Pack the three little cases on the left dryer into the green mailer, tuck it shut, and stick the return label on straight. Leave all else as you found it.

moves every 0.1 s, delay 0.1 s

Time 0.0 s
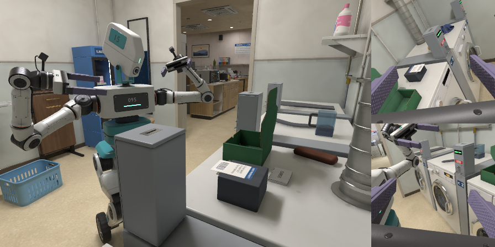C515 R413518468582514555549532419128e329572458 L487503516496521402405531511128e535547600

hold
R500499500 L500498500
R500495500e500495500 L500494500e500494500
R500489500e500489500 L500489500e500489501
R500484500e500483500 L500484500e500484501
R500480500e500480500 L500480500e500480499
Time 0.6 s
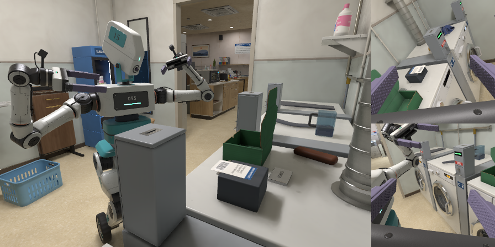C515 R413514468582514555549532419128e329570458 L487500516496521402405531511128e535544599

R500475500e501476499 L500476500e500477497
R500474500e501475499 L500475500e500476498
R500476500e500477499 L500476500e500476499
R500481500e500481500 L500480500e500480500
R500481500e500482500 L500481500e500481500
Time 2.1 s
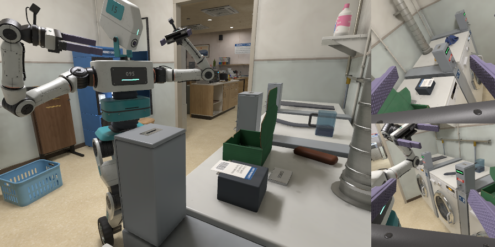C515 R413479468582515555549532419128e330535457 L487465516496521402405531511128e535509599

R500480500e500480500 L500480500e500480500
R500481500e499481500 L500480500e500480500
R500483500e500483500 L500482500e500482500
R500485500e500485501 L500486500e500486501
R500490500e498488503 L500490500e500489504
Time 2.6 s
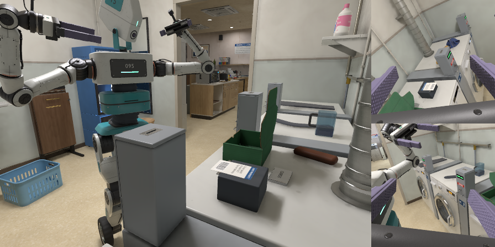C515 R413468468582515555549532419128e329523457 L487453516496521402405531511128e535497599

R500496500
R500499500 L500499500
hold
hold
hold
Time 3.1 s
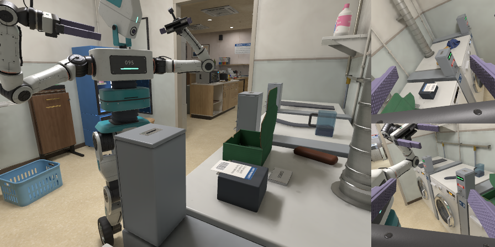C515 R413467468582515555549532419128e329521458 L487452516496521402405531511128e535496600

hold
B505500499
B515500496
B527500493
B539500491
B548499489
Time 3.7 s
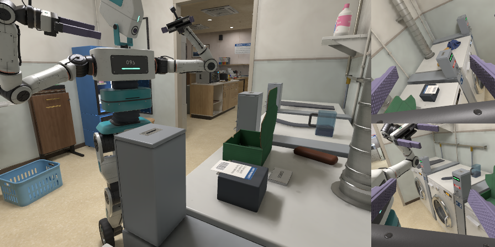C515 R416467462583515554548532418128e331521454 L490452509494520402406531512128e539496593

B556499487
B561499485
B563499485
B562499485
B560500486
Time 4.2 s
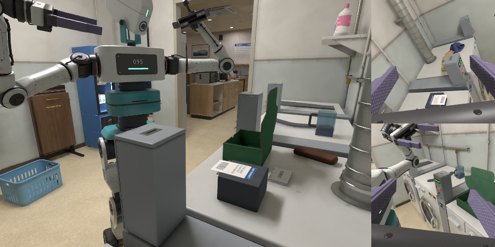C515 R428467434586515550543532416128e343521432 L506452477489521403406530517128e557496560

B555500487
B547499488
B538499490
B528500493
B516500496
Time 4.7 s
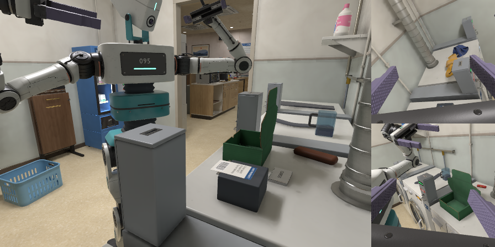C515 R438467410588514546539532414128e353521409 L517452448484521403407530522128e574496526

hold
hold
hold
hold
hold
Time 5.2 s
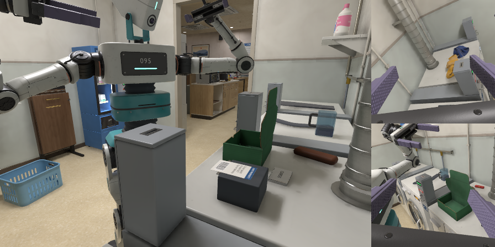C515 R438467409588514545539532414128e354521409 L517452448484520403407531522128e575496525

hold
hold
L501504497504496501460
L503509493509490502460
L506513489513485503460
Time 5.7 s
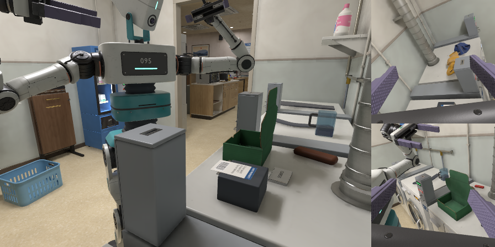C515 R438467409588515545539532414128e354521408 L518454447488525404406529519128e575494524

L510517486515481505500
L516521483514478506460e491467482
L521525480512477506500e492472492
L526528479509477506500e494478500
L530531478507477506500e496483504
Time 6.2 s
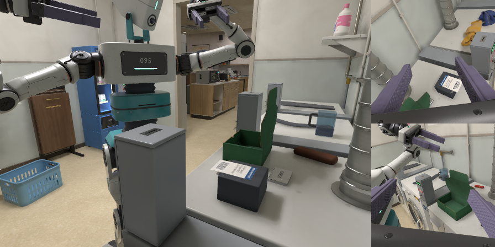C515 R438467409588514545539532414128e354521408 L526465437520548415402518487078e571477515

L535533478504478505500e498492502
L539535480502479503500e500503496
L543536483501481501500
L546537485500483500500
L548536489499486499500
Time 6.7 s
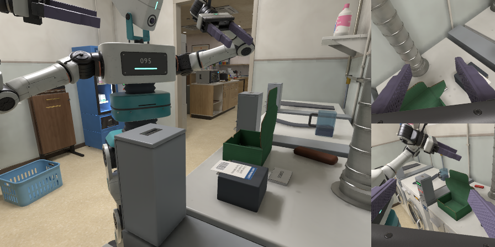C515 R438467409588515545539532414128e354521408 L549486426550555433416514448078e571477513

L549536492499488498500
L551535494500490499500
L552533495501492500500
L553532497501495500500
L554530498501497501500
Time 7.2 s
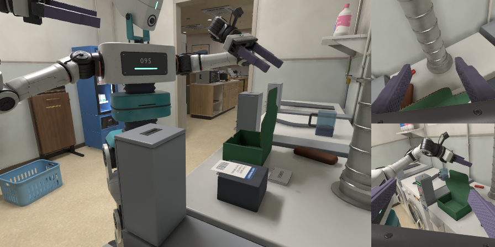C515 R438467409588514545539532414128e354521408 L578504422562555444427515433078e574488521

L554529499501499503500
L553529501502501505500
L552531503503503506500
L551532505503504507500
L549534509504504508500
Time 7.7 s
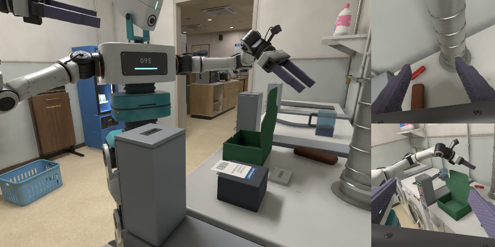C515 R438467409588514545539532414128e354521408 L604519423557562446425512434078e575494531

L545537512505504509500
L538542516506504510500
L532546521507504511500
L524549523509503511500
L517552523510502511500
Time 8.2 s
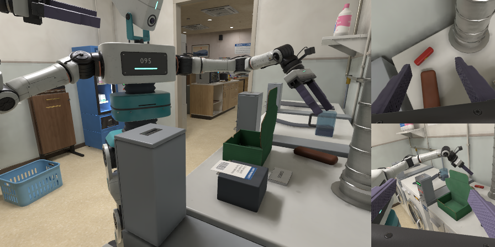C515 R438467409588514545539532414128e354521408 L625542432540578452420504441078e575498535

L511556520510502511500e500507490
L507556517511501510500
L504546511510500508500
L501534507507500506500
L500518503504500503500
